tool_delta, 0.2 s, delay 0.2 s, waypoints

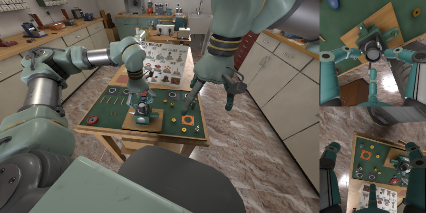R 136 242 251, 0 100 0, -93 0 37, 142, tips 0 -82 147, 71 41 147, -71 41 147. L -93 380 377, 1 100 0, 99 -1 -13, 54, tips 0 35 136, 31 -17 136, -31 -16 137. Base. Head 22 47. Camera 534, 0 74 68, 100 0 0

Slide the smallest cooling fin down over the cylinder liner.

R501500500500500500500 L516488473499500501500t500501501i500500500m501499499 B499500500
